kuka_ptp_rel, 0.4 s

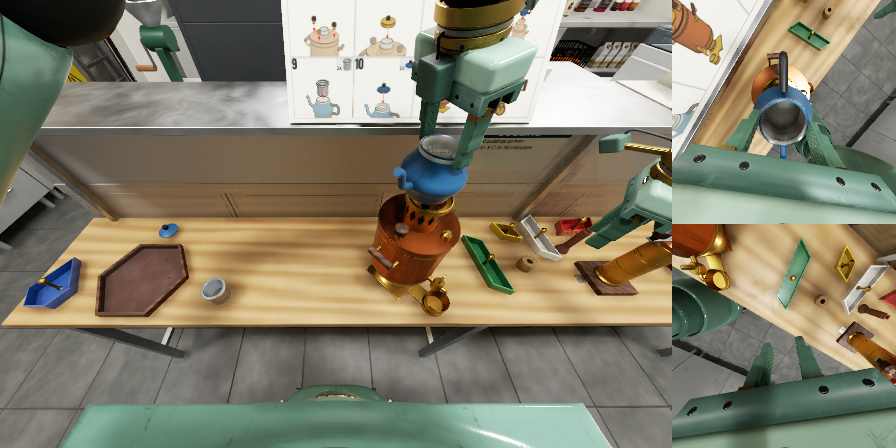R joints 118 88 -104 112 134 -120 20, 377 -463 283, -2 -1 -100, 71 -71 0, 32. L joints 129 -9 -95 70 150 -96 40, 427 -150 426, 7 -19 -98, -92 -38 1, 64. Torso joints 322. Base. Head 0 52. Camera 148 -1 602, 62 0 -78, 0 -100 0

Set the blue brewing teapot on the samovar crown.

R: PTP_REL {A1 0.07, A2 0.02, A3 0.05, A4 0.03, A5 0.11, A6 -0.13, A7 0.09}
L: PTP_REL {A1 -2.10, A2 -3.18, A3 2.30, A4 -5.55, A5 -1.75, A6 -3.41, A7 4.75}
L: GRIP(53.8)
